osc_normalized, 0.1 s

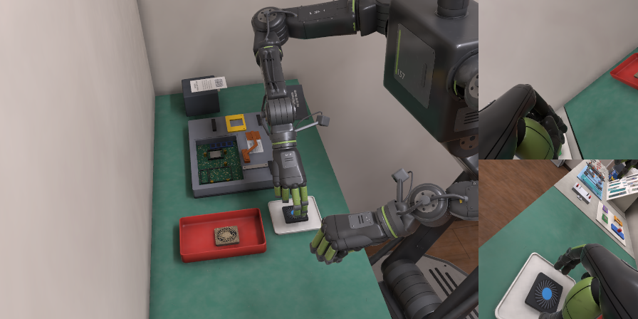R 396 34 847, 1 0 -100, 13 99 0, 66, tips 15 6 124, 23 87 125, 6 87 125, -10 41 66, -22 39 59. L 447 341 977, 40 -12 -91, -88 25 -42, 0, tips 22 -44 81, 17 -48 125, 6 -44 74, -10 -40 66, -22 -39 60. Base. Camera 727 1036 1769, -16 -79 -60, -96 25 -8

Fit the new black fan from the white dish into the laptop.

[0.008, 0.003, -0.027, 0.000, 0.000, 0.000, -0.38, 0.000, 0.000, 0.000, 0.000, 0.000, 0.000, 0.000, 0.000, 0.000, 0.000, 0.000, 0.000, 0.000, 0.000, 0.000, 0.000, 0.000, 0.000, 0.000, 0.000, 0.000, 1.00, 0.000, 0.000, 0.000, 0.000, 0.000, 0.000, 0.000, 0.000, 0.000, 0.000, 0.000, 0.000, 0.000, 0.000, 0.000, 0.000, 0.000, 0.000]
